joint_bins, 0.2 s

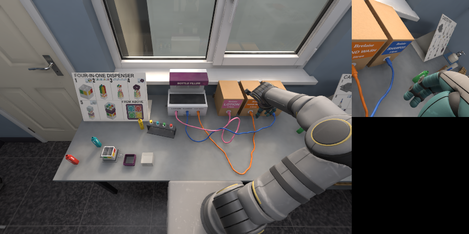R joints 71 36 57 104 -79 55 97, 468 -264 207, 0 0 -100, 31 -95 0, 43, tips 13 11 104, 20 68 105, 6 67 105. Torso joints 587. Base. Head 0 52. Camera 15 159 773, 62 0 -79, 0 -100 0

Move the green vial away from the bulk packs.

128 128 128 128 128 128 128 138 128 128 128 128 128 128 128 128 128 128 128 78 128 128 128
